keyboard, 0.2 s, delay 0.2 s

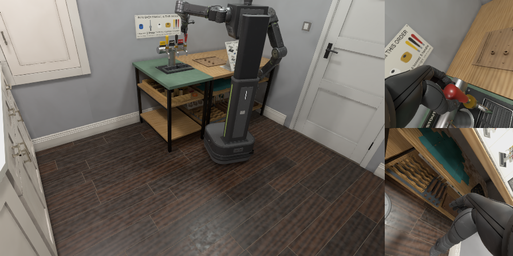R 683 855 2123, 20 98 -2, -41 10 91, 81, tips 13 -10 103, 18 89 104, 3 90 105, -11 90 102, -24 88 86. L -46 434 2337, 1 100 -3, 10 -3 -99, 21, tips 13 -22 104, 20 -57 106, 5 -53 105, -9 -34 54, -18 -33 49. Base. Camera 1515, 3 55 84, 100 -5 0

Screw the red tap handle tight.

L> r1 e23 x16 index 0 1 -1 ring 0 0 -1
